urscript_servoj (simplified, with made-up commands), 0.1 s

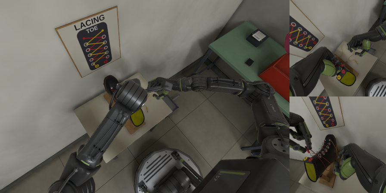R joints 49 59 -58 117 62 -34 75, 488 -106 181, 1 80 -59, 100 -2 -1, 5, tips 17 33 106, 18 62 108, 6 43 74, -9 40 66, -21 39 60. L joints 82 19 -63 97 68 -89 50, 484 -20 263, -19 -9 -98, -90 42 14, 0, tips 15 -37 124, 16 -53 126, 7 -44 68, -10 -41 60, -21 -41 55. Torso joints 237. Base. Camera 314 154 800, 27 -34 -90, -62 -78 11
right: servoj([0.8580, 1.0341, -1.0154, 2.0348, 1.0876, -0.5848, 1.3155])
right: rq_move(242)
right: set_thumb([0.017, 0.033, 0.106])
right: set_index([0.018, 0.062, 0.108])
right: set_middle([0.006, 0.043, 0.074])
right: set_ring([-0.009, 0.040, 0.066])
right: set_little([-0.021, 0.039, 0.060])
left: servoj([1.4323, 0.3397, -1.0999, 1.6950, 1.1940, -1.5556, 0.8681])
left: rq_move(255)
left: set_thumb([0.015, -0.037, 0.124])
left: set_index([0.016, -0.053, 0.126])
left: set_middle([0.007, -0.044, 0.068])
left: set_ring([-0.010, -0.041, 0.060])
left: set_little([-0.021, -0.041, 0.055])
set_torso([0.237])
set_base([0.000, 0.000, 0.0000])

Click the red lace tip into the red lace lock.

right: servoj([0.8511, 1.0396, -1.0222, 2.0168, 1.1344, -0.5459, 1.2761])
right: set_little([-0.021, 0.039, 0.059])
left: servoj([1.4708, 0.3245, -1.1448, 1.7153, 1.1560, -1.5762, 0.7767])
left: set_thumb([0.015, -0.042, 0.123])
left: set_index([0.017, -0.049, 0.124])
left: set_little([-0.021, -0.040, 0.055])
set_base([0.000, 0.000, -0.0001])
